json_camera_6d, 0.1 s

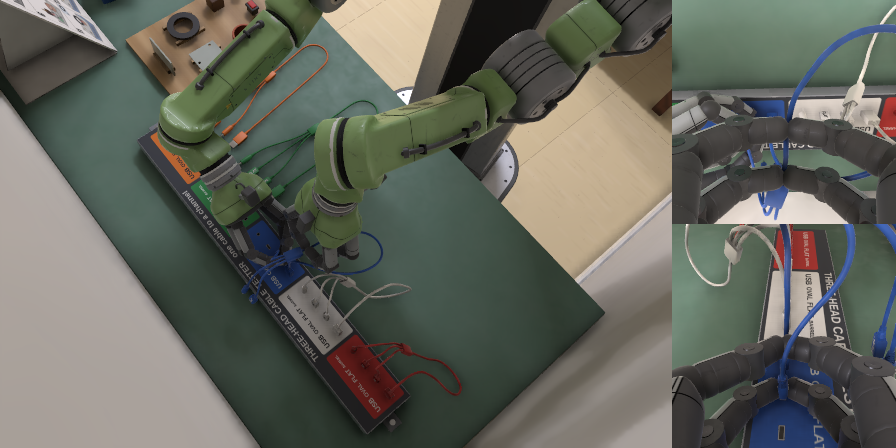R -89 53 966, 53 80 29, -74 60 -31, 0, tips 18 -5 140, 18 4 142, -18 7 146, -18 -9 146. L -29 30 889, -18 43 88, 59 77 -25, 0, tips 18 8 131, 18 -5 131, -18 -7 132, -18 7 132. Base. Camera 980, 6 -36 -93
{"right": {"position": [-0.089, 0.053, 0.966], "rotation": [0.426, 0.048, -0.904, -0.735, 0.601, -0.315], "gripper": 0.000, "thumb": [0.018, -0.005, 0.140], "index": [0.018, 0.004, 0.142], "middle": [-0.018, 0.007, 0.146], "ring": [-0.018, -0.009, 0.146]}, "left": {"position": [-0.029, 0.030, 0.889], "rotation": [0.789, -0.473, 0.393, 0.588, 0.768, -0.254], "gripper": 0.000, "thumb": [0.018, 0.008, 0.131], "index": [0.018, -0.005, 0.131], "middle": [-0.018, -0.007, 0.132], "ring": [-0.018, 0.007, 0.132]}, "base": [0.000, 0.000, 0.000]}

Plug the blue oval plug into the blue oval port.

{"right": {"position": [-0.090, 0.052, 0.963], "rotation": [0.426, 0.047, -0.903, -0.735, 0.600, -0.316], "gripper": 0.000, "thumb": [0.018, 0.004, 0.135], "index": [0.018, -0.012, 0.132], "middle": [-0.018, -0.023, 0.128], "ring": [-0.018, 0.020, 0.130]}, "left": {"position": [-0.029, 0.030, 0.889], "rotation": [0.788, -0.473, 0.393, 0.588, 0.768, -0.255], "gripper": 0.000, "thumb": [0.018, 0.001, 0.126], "index": [0.018, 0.006, 0.124], "middle": [-0.018, 0.004, 0.124], "ring": [-0.018, -0.005, 0.125]}, "base": [0.000, 0.000, 0.000]}
